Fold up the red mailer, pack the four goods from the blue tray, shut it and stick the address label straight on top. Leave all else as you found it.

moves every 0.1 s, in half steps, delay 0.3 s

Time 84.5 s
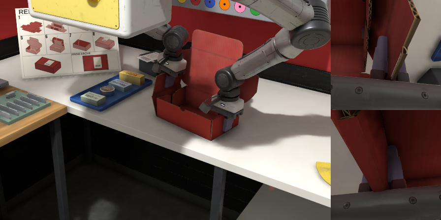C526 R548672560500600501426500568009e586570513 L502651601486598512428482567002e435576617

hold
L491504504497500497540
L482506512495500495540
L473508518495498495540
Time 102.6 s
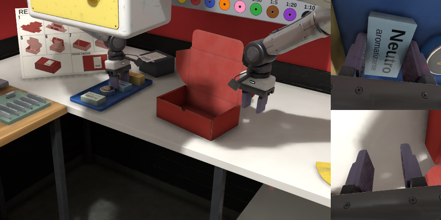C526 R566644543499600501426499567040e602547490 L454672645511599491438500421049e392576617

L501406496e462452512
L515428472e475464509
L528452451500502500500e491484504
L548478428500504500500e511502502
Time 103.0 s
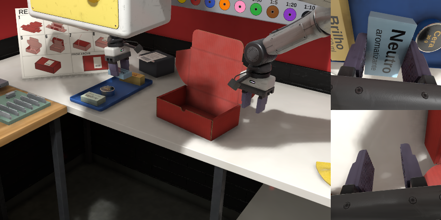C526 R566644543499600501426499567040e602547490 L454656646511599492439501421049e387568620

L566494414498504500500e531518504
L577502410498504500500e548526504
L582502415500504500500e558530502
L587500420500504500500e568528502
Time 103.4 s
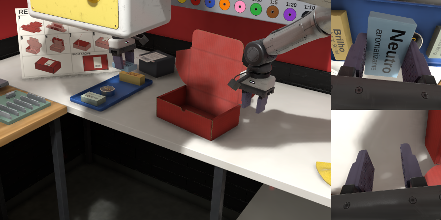C526 R566644543499600501426499567040e602547490 L461647634511599492437500422049e384564621

L588500424e575530498
L592498425500502498500e581530495
L593500427500504498500e586530492
L593500429e591528487
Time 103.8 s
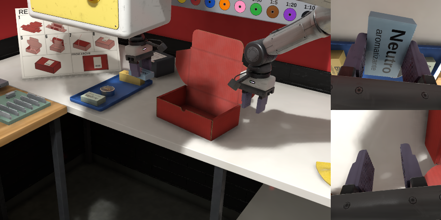C526 R566644543499600501426499567040e602547490 L479648616510599491435500424049e396570622

L594498431500502500500e594526482
L596498432500502500500e597524475
L593502435e596522469
L575518449500502500500e579522467
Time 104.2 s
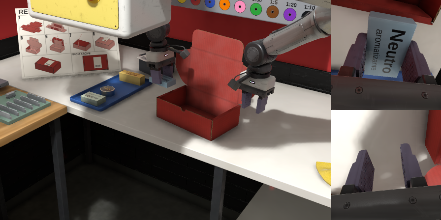C526 R566644543499600501426499567040e602547490 L499647600511599491434500425049e415576620

L552540464e556526467
L523564483e532530467
L507578494e516532468
L498582500e510532469
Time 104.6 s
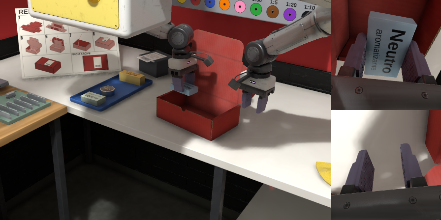C526 R566644543499600501426499567040e602547490 L516650588510599491433500426049e434581614

L498574500
L500552500
L500532502
L500514502
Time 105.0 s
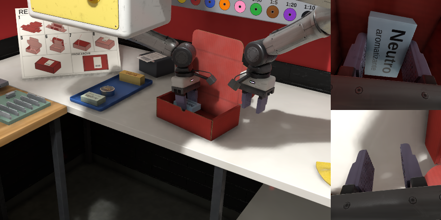C526 R566644543499600501426499567040e602547490 L518666587510599490433500426049e439588607

hold
hold
L498500500500500500513
hold
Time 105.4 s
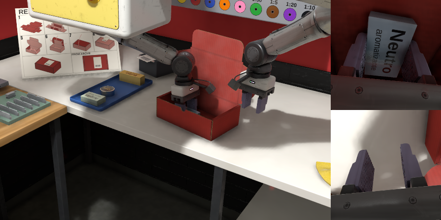C526 R566644543499600501426499567040e602547490 L518672587511599490433500426049e441591603

hold
hold
hold
hold
hold
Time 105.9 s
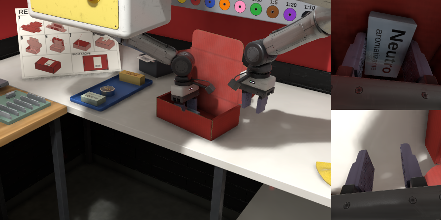C526 R566644543499600501426499567040e602547490 L518672587511599490433500426060e440591603

hold
L502456500
L500412500e486464538
L501392504500500500503e485454546
L493400504e482458541
L461428510500498500500e455468538
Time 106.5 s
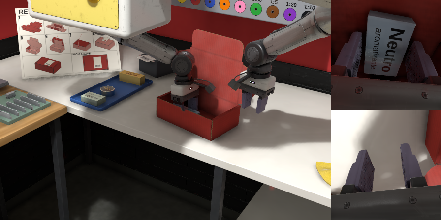C526 R566644542499600501426499567040e602547490 L518669586510599490433500426062e440590605

L425460520500496500500e424476537
L394484531500494500500e398482532
L382494533500494500500e385482525
L380500532498494500500e381480517
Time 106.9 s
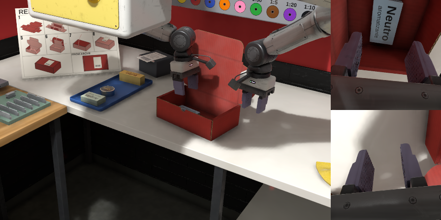C526 R566644543499600501426499567040e602547490 L515649588511599491433501426063e434582614

L378502532498494502500e384476511
L378502534500494502500e382470505
L378500534500494500500e385464498
L380500534500492500500e386460492
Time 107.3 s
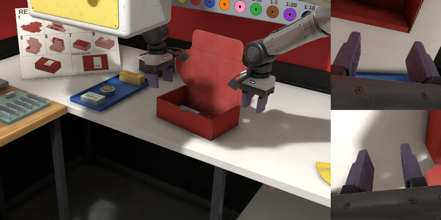C526 R566644543499600501426499567040e602547490 L491647594512599491436501423065e411577619

L378500534500492500500e390456485
L380502534500494500500e395452477
L380502534498494500500e404450473
L386506532498494500500
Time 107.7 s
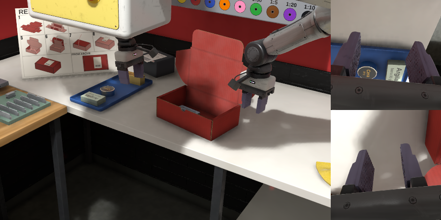C526 R566644543499600501426499567040e602547490 L466647602512599492440501420065e386570619

L398516528500494502500
L432546519
L469570509
L492554502
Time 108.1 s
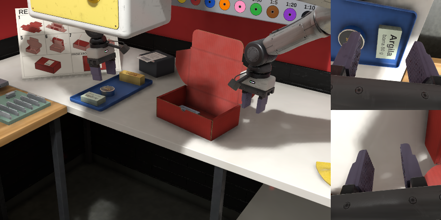C526 R566644543499600501426499567040e602547490 L440648609512599492444500417065e365560614

L498520500
hold
hold
L504526501500500500495
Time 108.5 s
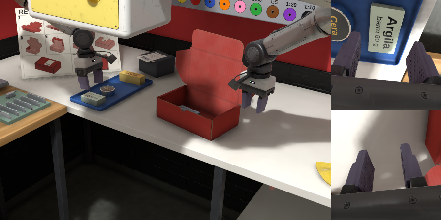C526 R566644543499600501426499567040e602547490 L431658611512599492445500416065e362561611

L505552503e526526505
L502556502
L501544504
L498532500
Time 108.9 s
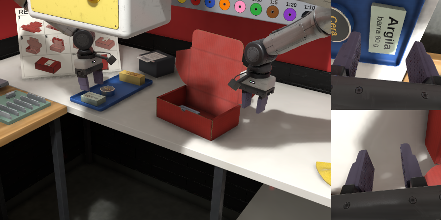C526 R566644543499600501426499567040e602547490 L431660612512599493445500416065e363563611

L500522500
L500512500
hold
hold
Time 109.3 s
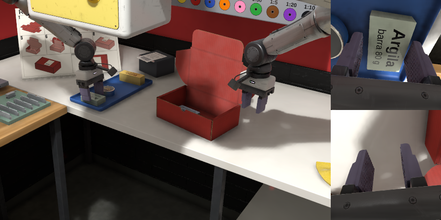C526 R566644543499600501426499567040e602547490 L431671612512599492445500416060e368569611

hold
L500500500500500500497
hold
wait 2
L500498500500500500497
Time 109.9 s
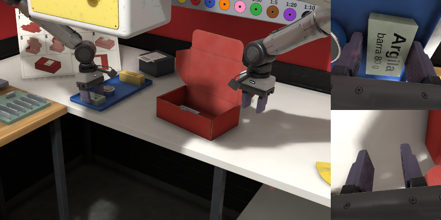C526 R566644543499600501426499567040e602547490 L431672612512599492445500416060e368569611

hold
L500500500500500500497
hold
L502500500500500500497
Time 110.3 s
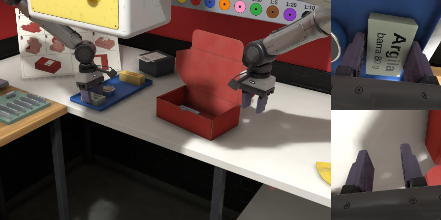C526 R566644543499600501426499567040e602547490 L431672612512599492445500416054e368569611

hold
hold
L500500500500500500497
hold
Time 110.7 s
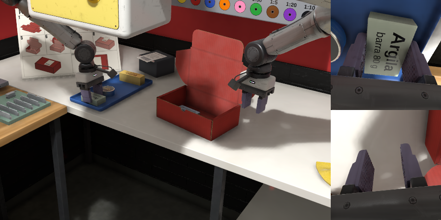C526 R566644543499600501426499567040e602547490 L431672612512599492445500416050e368569611

hold
L500458500
L500416498
L502398500
L511408496e475452505
L537430484e501476512
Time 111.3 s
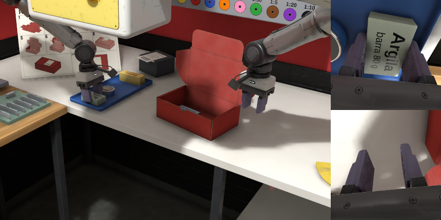C526 R566644543499600501426499567040e602547490 L432669612512599492445500416049e366567611

L564454474500502500500e528504518
L592478464500506498500
L610494458500506498500
L617500455500506500500
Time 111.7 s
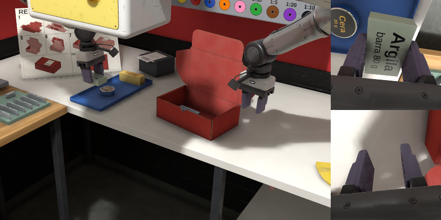C526 R566644543499600501426499567040e602547490 L435650611511599493445500416049e362558612

L617500455e605552521
L617500455500504500500e612544517
L617500455500506500500
L617498455500506500500
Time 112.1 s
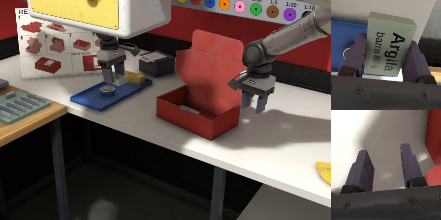C526 R566644543499600501426499567040e602547490 L456647602512599492442500418049e377568617

L617498455500506500500e615536494
L617500455500506498500e618528489
L617500455500504498500e617524481
L615498455500504500500e617520473
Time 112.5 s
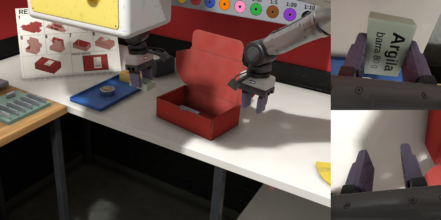C526 R566644543499600501426499567040e602547490 L481647592511599492439500421049e401577619

L615498455500506500500e616514467
L617498455500506498500e614510459
L613502455500506498500e610508452
L600512460500504500500e597506449
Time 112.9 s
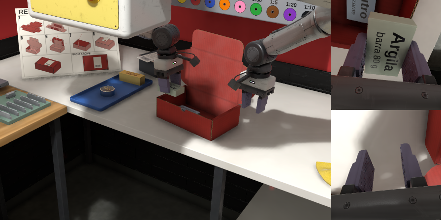C526 R566644543499600501426499567040e602547490 L506647583511599491436500423049e427583615

L579528469500504500500e579508448
L545554482e545518454
L513580495e518530459
L497590503e506534462
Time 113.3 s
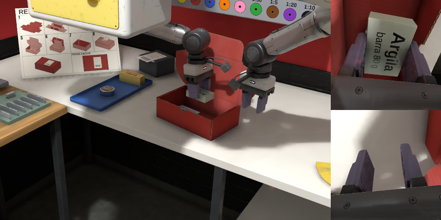C526 R566644543499600501426499567040e602547490 L530648573510599490433500426049e450584605

L494586501e506530462
L498562500e506520472
L498536502
L498516502
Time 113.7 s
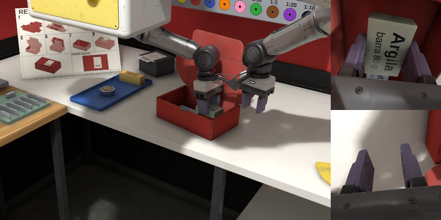C526 R566644543499600501426499567040e602547490 L536663571510599490432499426049e457589595

L498504502
hold
hold
hold
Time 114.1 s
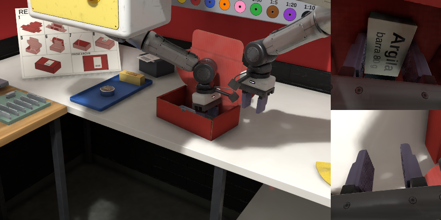C526 R566644543499600501426499567040e602547490 L535672571510599490432500426049e458592591

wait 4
L498500502500500500513
hold
L500500500
hold
hold
hold
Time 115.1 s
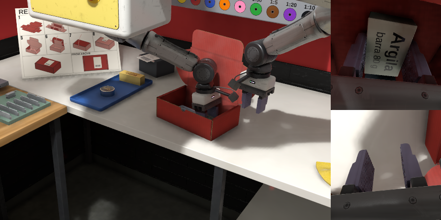C526 R566644543499600501426499567040e602547490 L535672571510599490432500426049e458592591

hold
hold
L500456500
L500412500
L499392504e487462552
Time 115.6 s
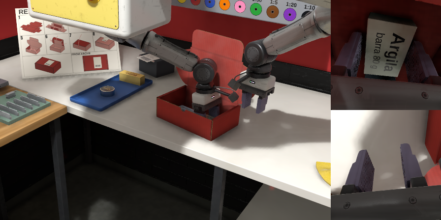C526 R566644543499600501426499567040e602547490 L535672571510599490432500426062e458592591

L491400506e486460550
L461426521500498500500e460470553
L429456540500496500500e428482556
L404478559500494502500e404488557
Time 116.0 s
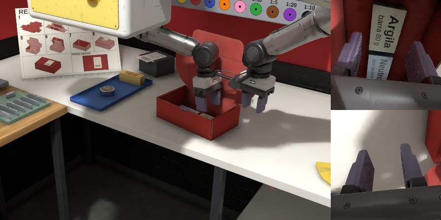C526 R566644543499600501426499567040e602547490 L535655571511599491432500426062e455588598

L396488569500494502500e395486553
L397494575498494500500e392480548
L403496580498496500500e394476541
L408498587500496500500e401472533
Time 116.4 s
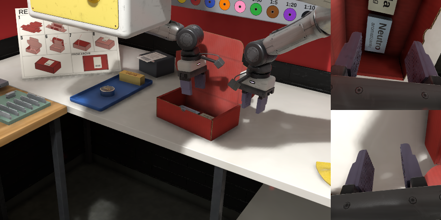C526 R566644543499600501426499567040e602547490 L520646581511599492435501424062e442583610

L413498592500494500500e407470526
L419498597500494500500e414468520
L422500603500494502500e423468514
L428500605e433470510
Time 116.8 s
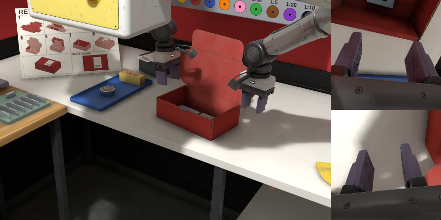C526 R566644543499600501426499567040e602547490 L499645598512599492438501422062e420578619

L433500606500496500500e442470508
L438502609500494500500e454474506
L440502613500494500500e466476505
L447502614500496500500
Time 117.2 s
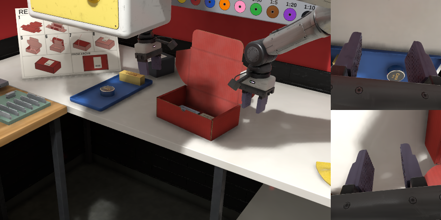C526 R566644543499600501426499567040e602547490 L483645620511599492441500420062e403571622

L451504615500496500500
L456512608500496500500
L462524592
L478554558502498500500
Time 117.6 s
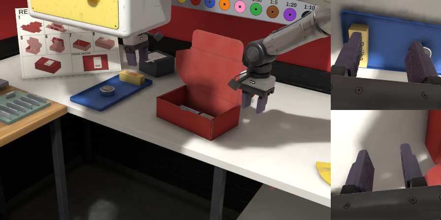C526 R566644543499600501426499567040e602547490 L471645644512599492444500417062e395567623

L491578524
L498560502
L502524500
hold
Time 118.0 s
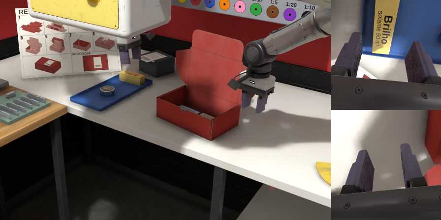C526 R566644543499600501426499567040e602547490 L464653661512599492445500416062e398569623

hold
L501500496
hold
L500518500500498502483
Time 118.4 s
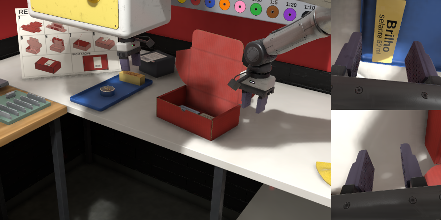C526 R566644543499600501426499567040e602547490 L464659662512599493446501416062e402573621

L500550498500494500500e527522492
L503562495500494500500
L499550496500496500500
L500530500
